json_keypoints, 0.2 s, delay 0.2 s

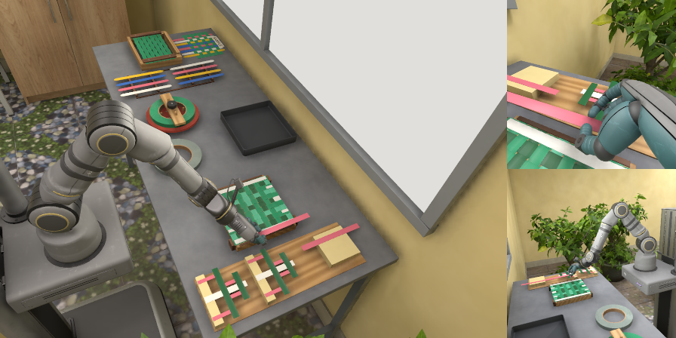R 522 -161 55, 66 0 -75, 1 -100 1, 6, tips 14 25 90, 15 50 92, 5 37 54. Base. Camera 192 -639 945, 34 59 -73, 90 -44 7
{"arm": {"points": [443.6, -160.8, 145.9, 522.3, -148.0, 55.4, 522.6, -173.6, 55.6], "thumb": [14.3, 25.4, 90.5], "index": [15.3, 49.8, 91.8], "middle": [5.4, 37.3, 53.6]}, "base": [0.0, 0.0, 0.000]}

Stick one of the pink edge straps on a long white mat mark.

{"arm": {"points": [415.3, -135.6, 122.2, 493.9, -125.3, 31.6, 494.2, -145.3, 31.8], "thumb": [14.3, 27.3, 89.6], "index": [15.4, 46.7, 90.6], "middle": [5.4, 38.3, 53.4]}, "base": [-0.1, 0.0, 0.000]}
